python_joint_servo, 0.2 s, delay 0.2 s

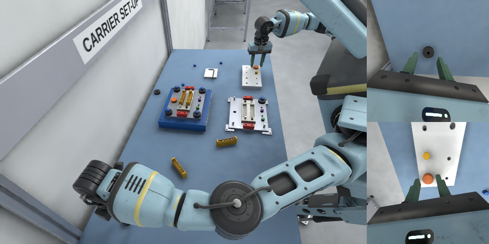R joints 111 60 -81 105 -93 93 101, 501 -329 48, 0 0 -100, 83 55 0, 39. L joints 111 64 -75 49 83 -93 -92, 526 653 53, 1 0 -100, -97 -24 -1, 48. Torso joints 382. Base. Camera 195 707 670, 46 -53 -71, -81 -58 -9
right.servo_j([1.935, 1.040, -1.411, 1.828, -1.627, 1.624, 1.769])
right.gripper.move(0.039)
left.servo_j([1.933, 1.125, -1.311, 0.856, 1.442, -1.624, -1.608])
left.gripper.move(0.048)
torso.move(0.382)
base.move(0.000, 0.000, 0.000)

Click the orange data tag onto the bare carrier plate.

right.servo_j([1.920, 1.038, -1.417, 1.826, -1.639, 1.608, 1.767])
left.servo_j([1.934, 1.125, -1.310, 0.856, 1.442, -1.625, -1.608])
